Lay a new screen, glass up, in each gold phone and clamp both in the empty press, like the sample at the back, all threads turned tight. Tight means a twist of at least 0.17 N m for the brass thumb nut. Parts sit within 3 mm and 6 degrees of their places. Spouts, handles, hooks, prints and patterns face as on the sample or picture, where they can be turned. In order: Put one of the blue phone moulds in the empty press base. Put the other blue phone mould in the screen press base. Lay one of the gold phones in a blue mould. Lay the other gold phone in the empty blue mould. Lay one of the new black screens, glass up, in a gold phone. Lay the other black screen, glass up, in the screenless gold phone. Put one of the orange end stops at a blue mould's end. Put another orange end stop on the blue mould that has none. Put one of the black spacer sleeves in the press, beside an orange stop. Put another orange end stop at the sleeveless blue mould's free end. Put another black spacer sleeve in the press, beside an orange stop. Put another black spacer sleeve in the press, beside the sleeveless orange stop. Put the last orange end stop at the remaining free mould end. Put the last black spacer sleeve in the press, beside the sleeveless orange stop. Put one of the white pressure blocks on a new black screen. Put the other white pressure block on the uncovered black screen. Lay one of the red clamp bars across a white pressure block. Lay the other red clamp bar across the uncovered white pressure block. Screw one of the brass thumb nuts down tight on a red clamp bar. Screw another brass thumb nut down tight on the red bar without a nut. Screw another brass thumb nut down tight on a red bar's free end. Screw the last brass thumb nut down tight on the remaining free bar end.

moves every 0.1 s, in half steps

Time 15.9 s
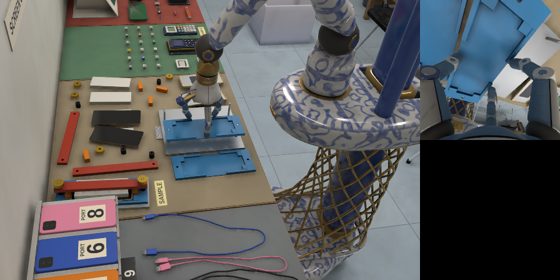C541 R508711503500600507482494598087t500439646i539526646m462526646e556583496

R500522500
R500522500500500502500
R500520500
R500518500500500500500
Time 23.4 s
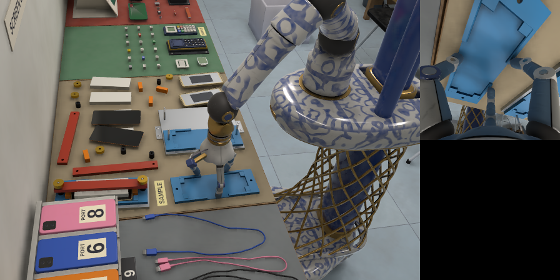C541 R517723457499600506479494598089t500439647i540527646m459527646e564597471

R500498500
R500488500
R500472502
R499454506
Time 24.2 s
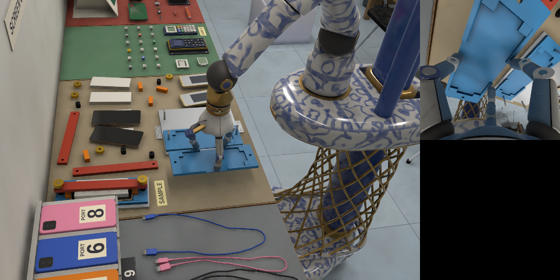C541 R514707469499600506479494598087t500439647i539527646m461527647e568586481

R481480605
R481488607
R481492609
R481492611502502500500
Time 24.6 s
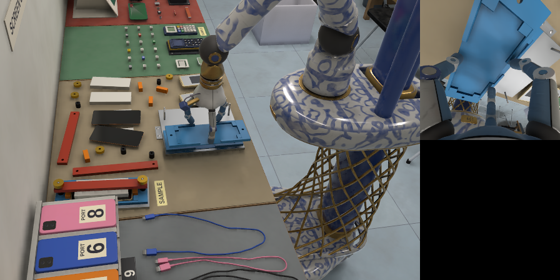C541 R510705493499600506480494598087t500439647i539527646m461527647e563581492

R481492607
R481492609
R479492606
R482494603500502500500
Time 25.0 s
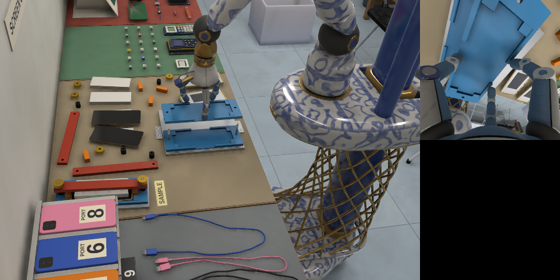C541 R505703517499600506481494598087t500439647i539527646m461527647e558579503

R485498593
R488508563
R493516533
R497512514
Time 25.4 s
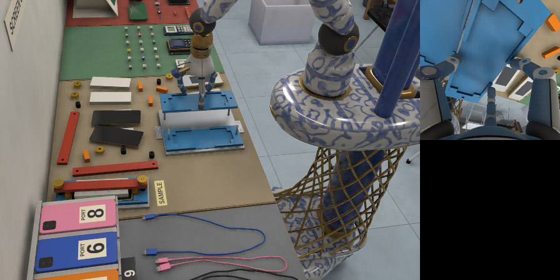C541 R503706529500600506481494598087t500440647i539527646m461527647e553580509

hold
hold
hold
R502500500
R502506500502500500500
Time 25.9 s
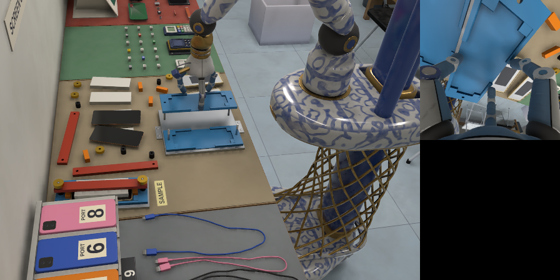C541 R503706529499600506482494598087t500440647i539527646m461527647e552581509

R500510500
R498510500
R498506500
R500504500
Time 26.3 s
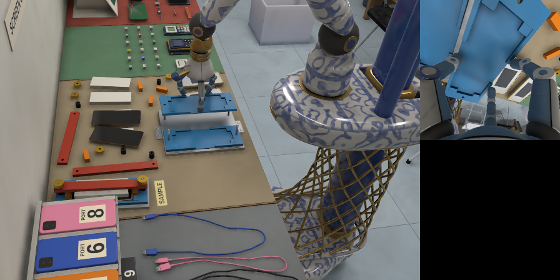C541 R502708529499600507481493598087t500440647i539527646m461527647e551582509

R502504500
R502504500
R500504500
hold
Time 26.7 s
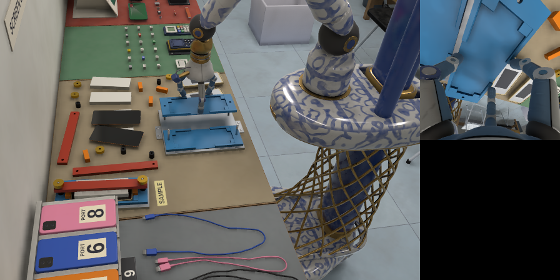C541 R503709529499600507482493598087t500440647i539527646m461527647e550582509

R500502500
hold
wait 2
R500500500
R500504500
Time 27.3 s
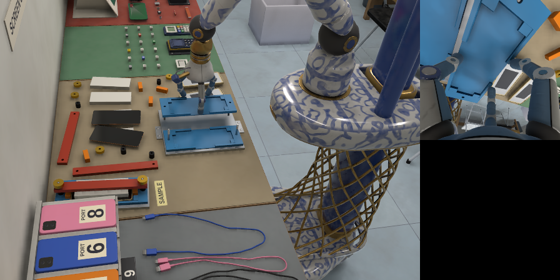C541 R503710529499600507481493598087t500440647i539527646m461527647e550583509

R500514500
R500522500
R500524502
R500522500
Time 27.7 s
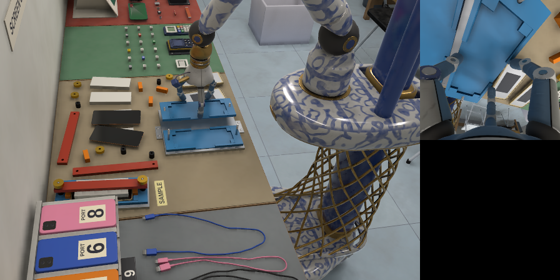C541 R503714529499600507482493598087t500440647i539527646m461527647e547585509

R500518500
R502518500
R502516500
R500514500
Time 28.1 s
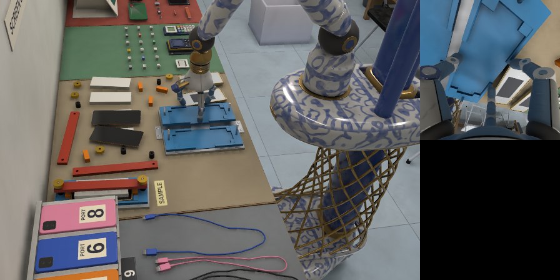C541 R503718529499600507481493598087t500440647i539527646m461527647e544587509

R500510500
R500508500i496494500
R500504500t500507500i501497500m498497500
Rt500501500i510502501m490502500
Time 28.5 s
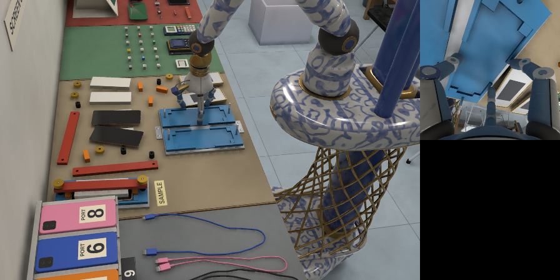C541 R503721529499600507481493598087t500440647i538527646m461527647e542589509

Rt500496500i516506500m484505500
Rt500495500i517506500m484506500
Rt500495500m490504500
Rt500496500i505501500m496502500
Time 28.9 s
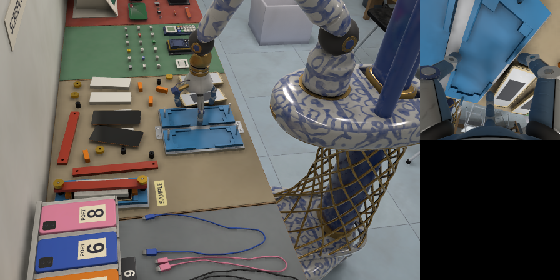C541 R503721529499600507481493598112t500436647i555532647m445532647e542589509

hold
hold
hold
hold
hold
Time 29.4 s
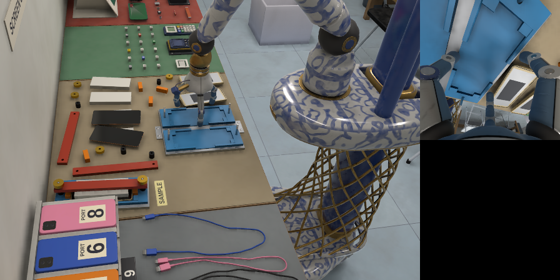C541 R503721529499600507481493598115t500434647i557532647m444532647e542589509

R500490502t500501500
R501480508t500504500i498499500m502499500
R503480528t500507500i496498500m506496500
R503484553498498498500t500505500i496498500m508495500
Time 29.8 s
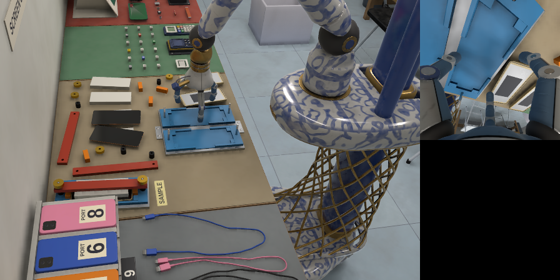C541 R503718532499600507481493598110t500437647i555531647m446531647e544587511

R502488577494494497500t500503500i496498500m504498500
R505492593494494499500t500501500i496498500m504498500
R508494601494494499500t500501500i496498500m502499500
R508496603492494499500t500503500i496498500
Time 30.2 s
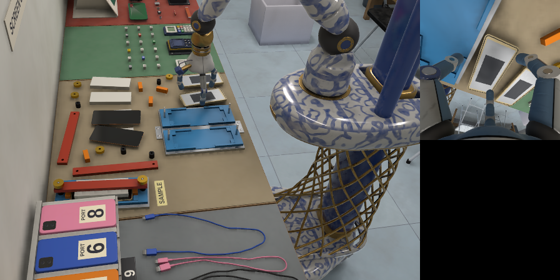C541 R504716551500600502477498597100t500440647i551529647m451528647e542585526

R506498603494494499500t500504500
R506498603496496500500t500502500i496498500m503498500
R505500593t500509500i487493499m513492499
R505504585t500501500i498499500m502499500
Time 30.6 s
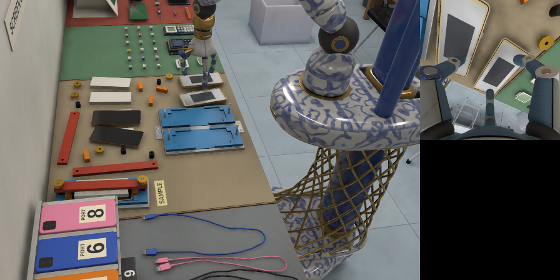C541 R504715573501600498474502597090t500444647i545526647m455526647e541588542

R504512559i503502500m497502500
R501516530t500497500
R501512510
R502504504
